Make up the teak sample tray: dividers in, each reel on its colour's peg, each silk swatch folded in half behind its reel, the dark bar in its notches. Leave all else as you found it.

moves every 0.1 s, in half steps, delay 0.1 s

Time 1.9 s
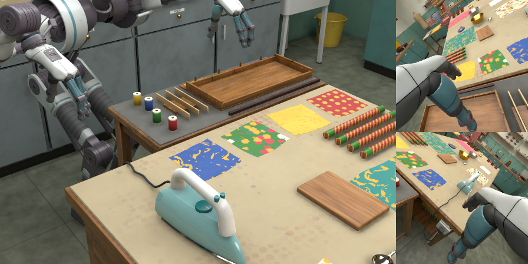C531 R409656546501600500580499441119t521486652i530630654m506630655e296659596 L525644649500600500420500559119t522514652i530370654m506370654e543624768

hold
L498502499500502500500t500497501i500503501m500504500
L496504499500504500500t500493501i500507501m500507500
L494508498500510500500t500490501i500510501m500510500
L490512497500518500500t500489500i500510500m500511500
L486518498500524500500t500490500i500510500m500511500
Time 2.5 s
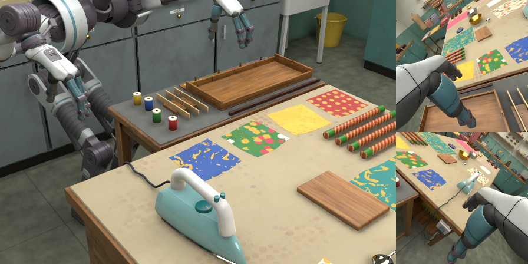C531 R409656546501600500580499441119t521486652i530630654m506630655e296659596 L524645649500600500423500564105t522505653i530380655m506378654e543625769

L482520497500528500500t500490500i500510500m500511500
L483522495499530502500t500490500i500510500m500511500
L483522495499530502500t500489500i500510500m500511500
L480524496499530502500t500488500i500511500m500511500e504522514
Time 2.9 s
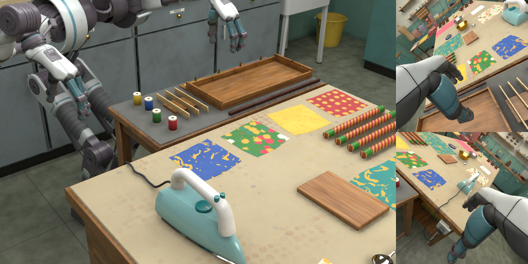C531 R409656546501600500580499441119t521486652i530630654m506630655e296659596 L520649648500600500437500578079t522492653i530393655m506393654e544630771

L480524496500530500500t500489500i500511500m500511500e504520514
L483522495500530500500t500490500i500511500m500511500e505524512
L483524495499530502500t500491500i500511500m500511500e503524509
L483522495499530502500t500491500i500511500m500511500
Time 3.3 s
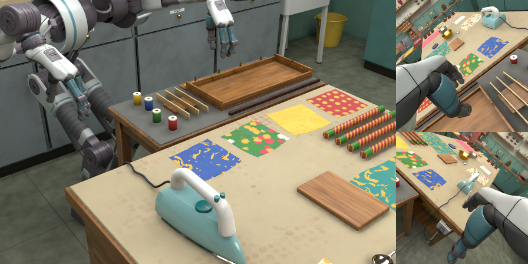C531 R409656546501600500580499441119t521486652i530630654m506630655e296659596 L516654647501600500455500589052t522479653i530406655m506407654e545635773

L482522497499530502500t500491500i500511500m500511500
L480524496499530502500t500490500i500506500m500506500
L481524494499530502500t500490500i500506500m500505500
L481524494500530500500t500499499i500504499m500502499
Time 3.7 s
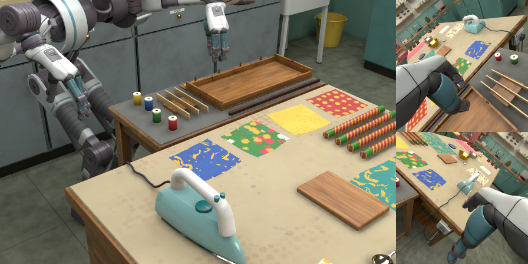C531 R409656546501600500580499441119t521486652i530630654m506630655e296659596 L512658646500600500476500597030t522468653i530418655m506418655e545640774

L481522494500530500500t501490497i500512497m500506498
L481522494499530502500t500499500i500502500m500502500
L483522495499530502500t499499501
L482524497499530502500t499503501i500498501e501518498
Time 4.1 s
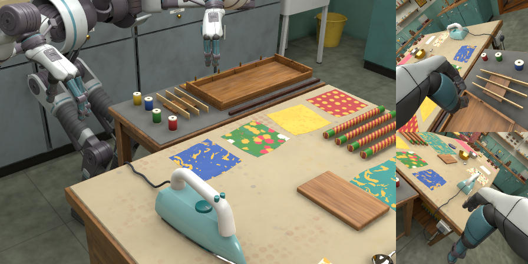C531 R409656546501600500580499441119t521486652i530630654m506630655e296659596 L508663644500600500497500600018t522462652i530425654m506422654e545645773

L482524497500530500500t500490497i500506498m500504499
L482522497500530500500t500499500i500499500m500501500
L481522494499530502500m500499501
L481522494499530502500m500498501
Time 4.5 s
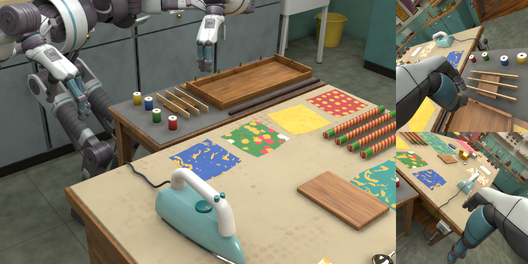C531 R409656546501600500580499441119t521486652i530630654m506630655e296659596 L505668643501600500519500598014t522459652i530425654m506424654e545649771

L483524495500530500500
L483522495500530500500
L481524494500530500500
L481522494500530500500
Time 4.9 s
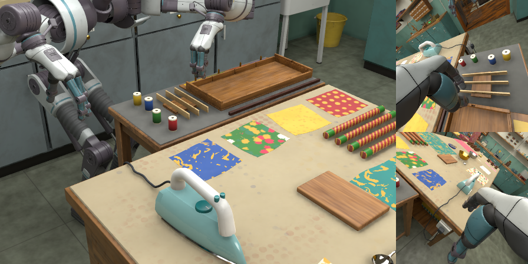C531 R409656546501600500580499441119t521486652i530630654m506630655e296659596 L501673642500600499540500592020t521462653i530422655m506422655e545654768

L481522494502530501500e496516478
L480522496501530503500e495514475
L483522495499528502500
L483524495500528500500
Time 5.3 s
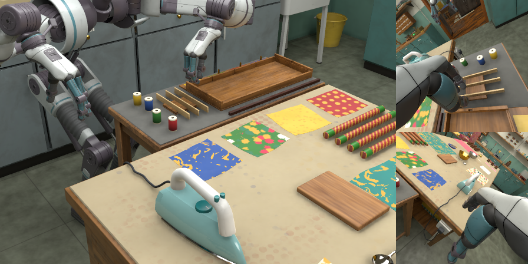C531 R409656546501600500580499441119t521486652i530630654m506630655e296659596 L497677641500600500559500581020t521462653i530422655m506422655e544658763

L480524496500530500500
L480522496502530501500
L485518495500526500500
L489514496500520500500
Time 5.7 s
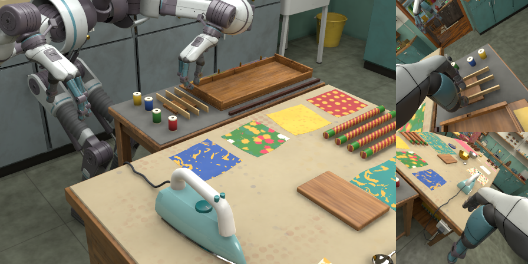C531 R409656546501600500580499441119t521486652i530630654m506630655e296659596 L493682640500600500574500567020t521462653i530422655m506422655e543662758

L494510498500512500500
L496504499
hold
hold
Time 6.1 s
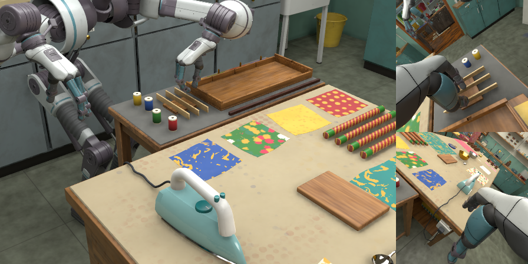C531 R409656546501600500580499441119t521486652i530630654m506630655e296659596 L492684640500600499579500561020t521462653i530422655m506422655e542663756

hold
L500504500
L502508501
L503516503
L503520503e500504506
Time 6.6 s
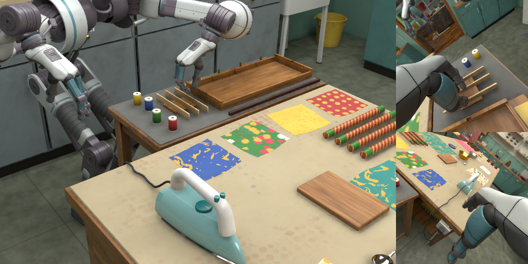C531 R409656546501600500580499441119t521486652i530630654m506630655e296659596 L492685640500600500579500561020t521462653i530422655m506422655e542664757

L501524503e500506506
L501524503e500508506
L501524503
L502520501
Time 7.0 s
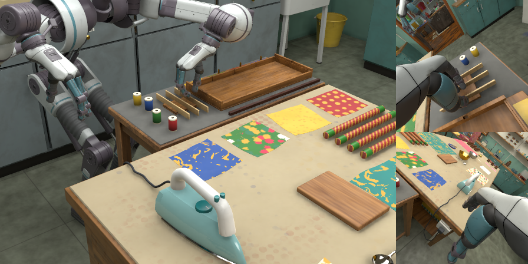C531 R409656546501600500580499441119t521486652i530630654m506630655e296659596 L492690640500600500579500561020t521462653i530422655m506422655e542666758

L502518501
L502514501
L500510500
L500506500
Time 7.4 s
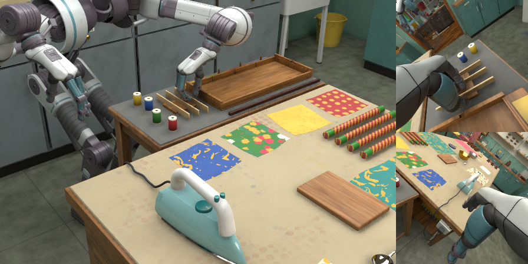C531 R409656546501600500580499441119t521486652i530630654m506630655e296659596 L493693641500600500579500561020t521462653i530422655m506422655e542667759

L500504500
hold
hold
Lt500498500i500501500m500502500
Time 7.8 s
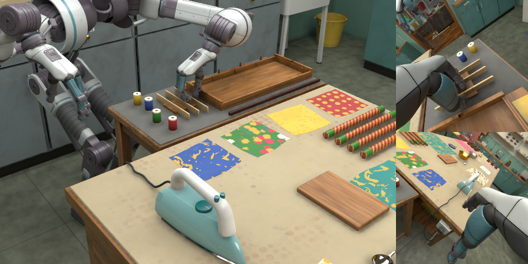C531 R409656546501600500580499441119t521486652i530630654m506630655e296659596 L493693640500600499579500561020t521462653i530422655m506422655e542668759

Lt500495500i500505500m500505500
Lm500505500
Lt500496500i500505500m500505500
Lt500496500i500505500m500506500
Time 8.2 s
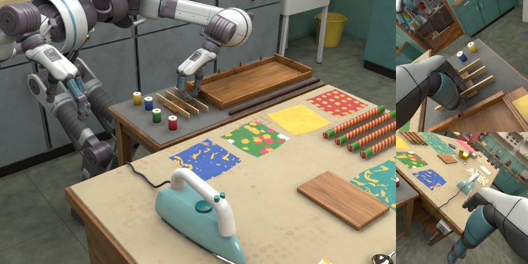C531 R409656546501600500580499441119t521486652i530630654m506630655e296659596 L493694640500600500579500561010t522458653i530427655m506427655e542668759

Lt500496500i500505500m500506500
Lt500496500i500505500m500506500
Lt500496500i500506500m500502500
Lt501493498i500505498m500503498
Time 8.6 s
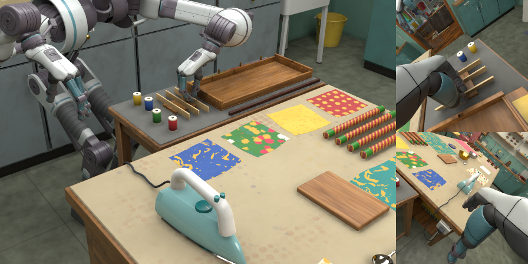C531 R409656546501600500580499441119t521486652i530630654m506630655e296659596 L493693640500600500579500561002t522455654i530432655m506432656e542668759

Lt502484494i500509495m500505496
Lt502477490i499513493m500508495
Lt502478491
Li499514495m501508497
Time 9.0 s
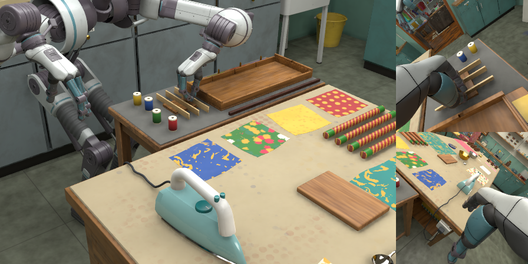C531 R409656546501600500580499441119t521486652i530630654m506630655e296659596 L493694640500600500579500561000t521452652i529433654m505433654e542668759

hold
hold
L500498500
L500496500
L500492500
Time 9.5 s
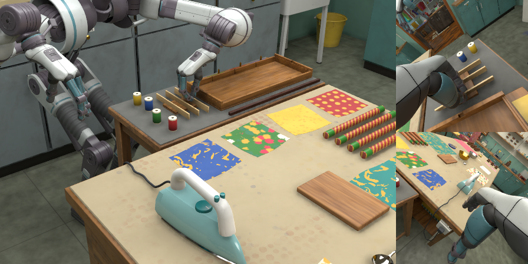C531 R409656546501600500580499441119t521486652i530630654m506630655e296659596 L493693640500600500579500561000t521453652i529433654m506433655e542668759

L500488500
L500482500
L502476501
L502470501
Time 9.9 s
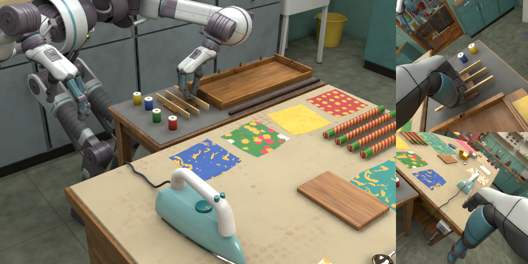C531 R409656546501600500580499441119t521486652i530630654m506630655e296659596 L493691641500600500579500561000t521453652i529433654m506433655e542666758

L502466501
L502466501
L503470503e503480499
L501478503e503482499
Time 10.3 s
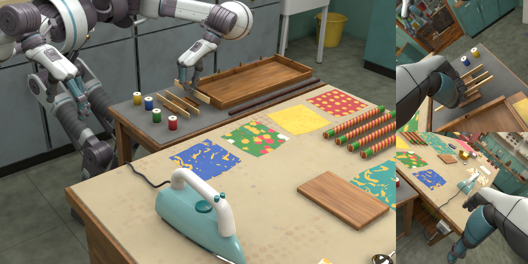C531 R409656546501600500580499441119t521486652i530630654m506630655e296659596 L493684641500600499579500561000t521453652i529433654m506433655e543663757

L502486501
L500494500
hold
hold
